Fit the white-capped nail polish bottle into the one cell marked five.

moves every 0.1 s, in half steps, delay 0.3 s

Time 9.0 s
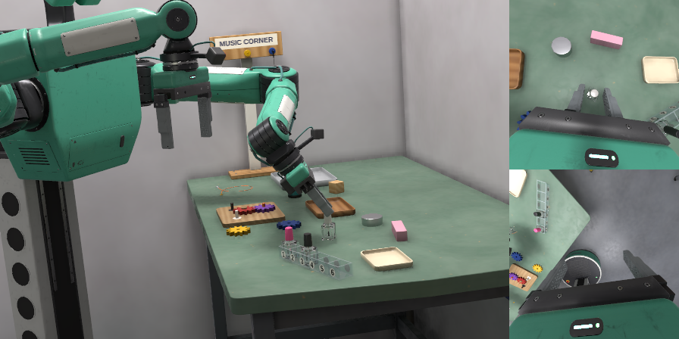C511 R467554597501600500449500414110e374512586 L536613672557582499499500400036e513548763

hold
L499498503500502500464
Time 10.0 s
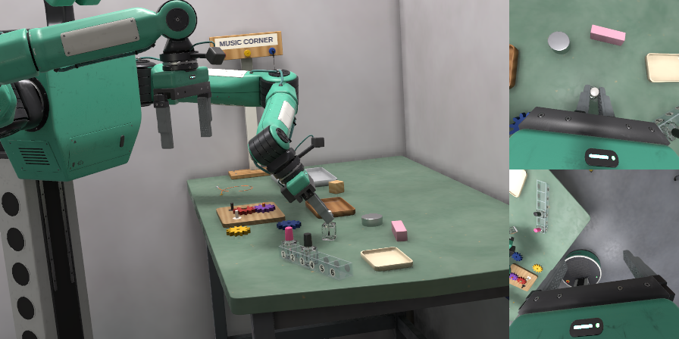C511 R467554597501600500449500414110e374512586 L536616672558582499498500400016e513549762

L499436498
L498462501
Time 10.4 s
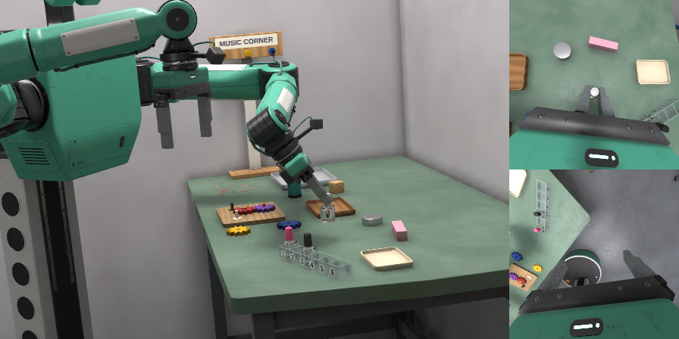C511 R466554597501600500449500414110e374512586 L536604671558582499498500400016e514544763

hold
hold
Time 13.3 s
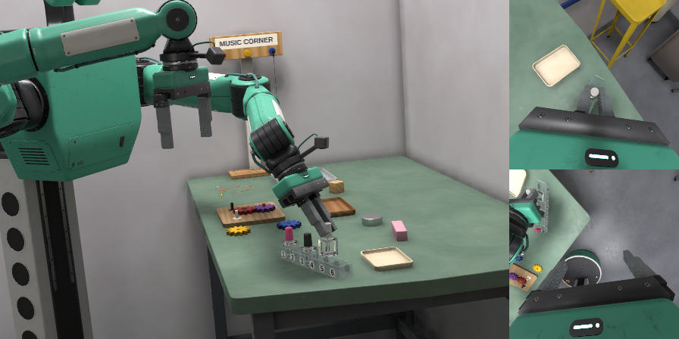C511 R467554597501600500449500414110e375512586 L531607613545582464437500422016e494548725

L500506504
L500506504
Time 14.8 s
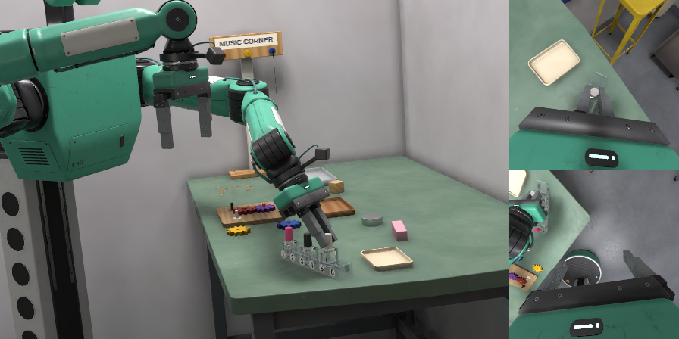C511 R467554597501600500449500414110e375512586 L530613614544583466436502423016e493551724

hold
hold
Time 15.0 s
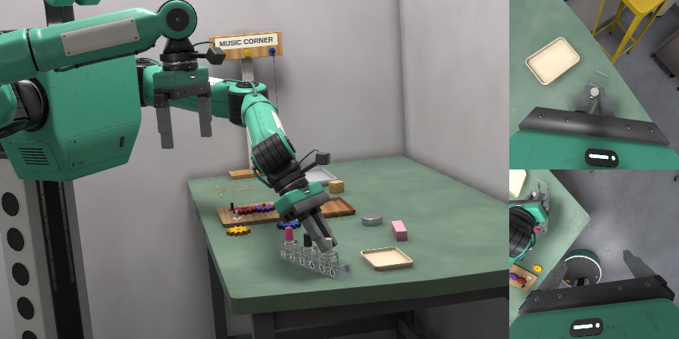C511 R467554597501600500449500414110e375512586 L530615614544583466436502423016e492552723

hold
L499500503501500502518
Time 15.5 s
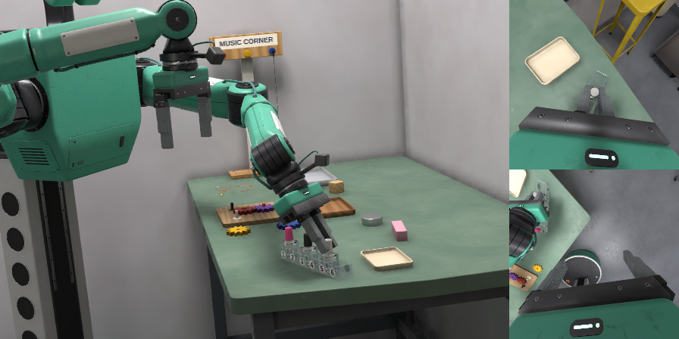C511 R466554597501600500449500414110e375512586 L530615614545583466436502423016e492552723

L497488503
L499476503
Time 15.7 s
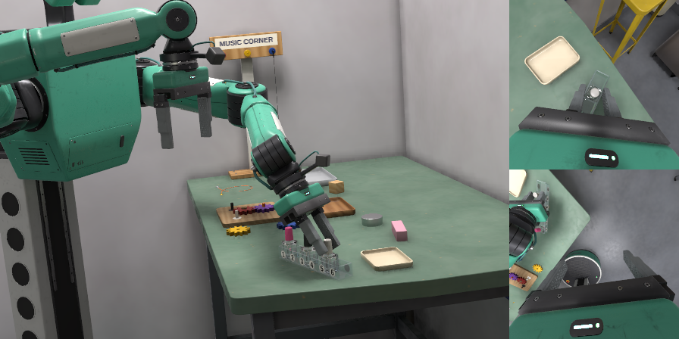C511 R467554597501600500449500414110e375512586 L530616614544583466436502423034e492553723

L500456504
L498434505
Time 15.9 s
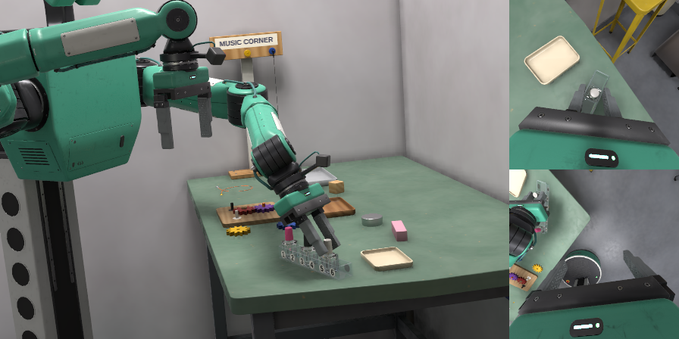C511 R467554597501600500449500414110e375512586 L530616614544583466436502423034e492553723

L492418510500500500506
L483414516
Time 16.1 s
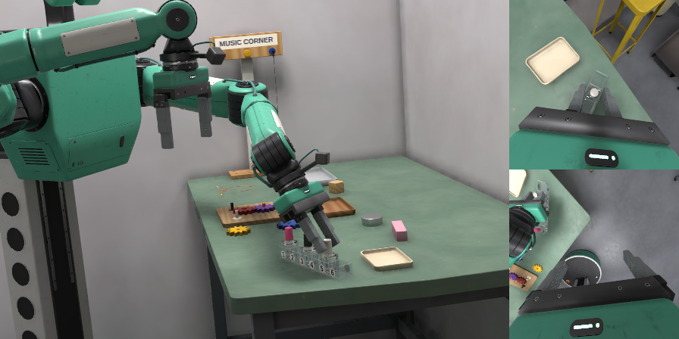C511 R467554597501600500449500414110e375512586 L530614614544583466436502423034e492551723

L472414526500500500510
L463420534
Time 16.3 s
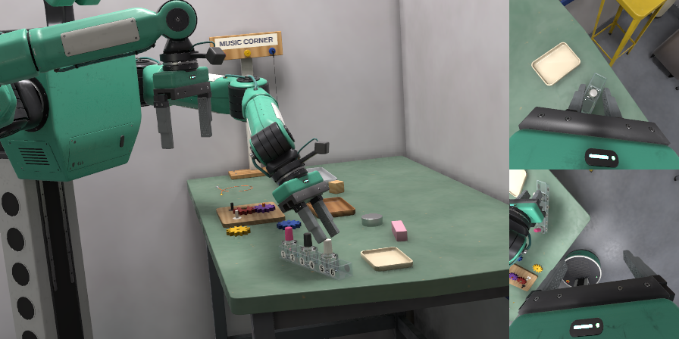C511 R467554597501600500449500414110e375512586 L530607614544583466436502423034e494548724

L463436534500500500511e520470528
L472454526e511484515
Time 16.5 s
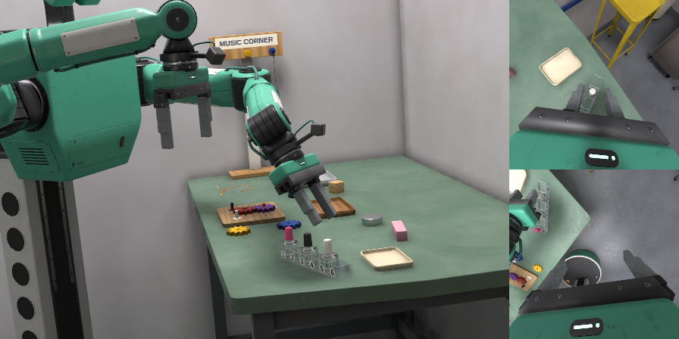C511 R467554597501600500449500414110e375512586 L529598615544583466436502423040e496542726

L483474516
L493490508
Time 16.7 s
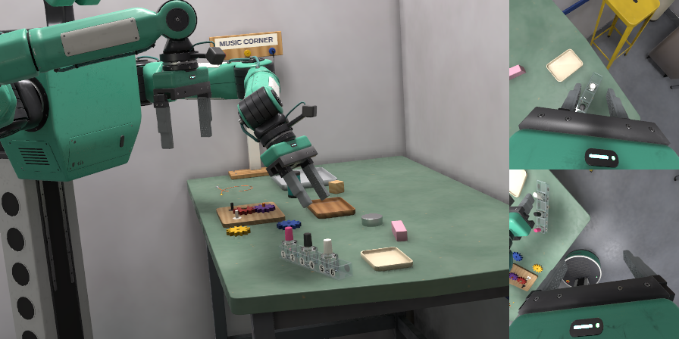C511 R467554597501600500449500414110e375512586 L525590618544583466436502423050e499537730

hold
L499498503
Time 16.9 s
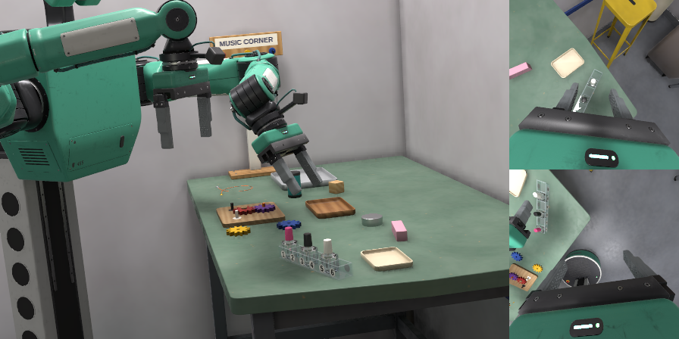C511 R466554597501600500449500414110e375512586 L522584621545583466436502423061e501535733

hold
hold
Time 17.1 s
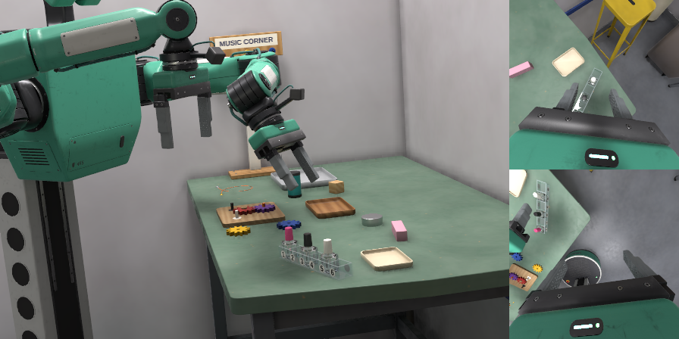C511 R467554597501600500449500414110e375512586 L521583622544583466436502423061e501534733

hold
hold
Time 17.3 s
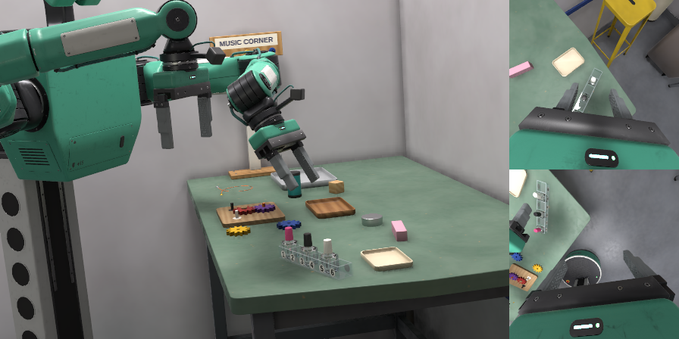C511 R467554596501600500449500414110e375512586 L521583622544583466436502423061e501534733

hold
hold
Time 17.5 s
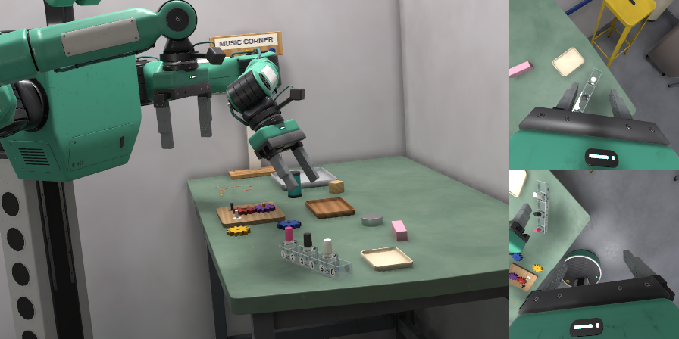C511 R467554597501600500449500414110e375512586 L521583622544583466436502423061e501534733

hold
hold
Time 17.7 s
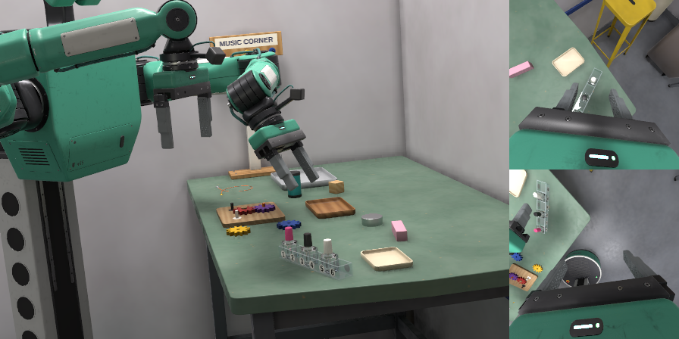C511 R467554597501600500449500414110e375512586 L521583622544583466436502423061e501534733

done
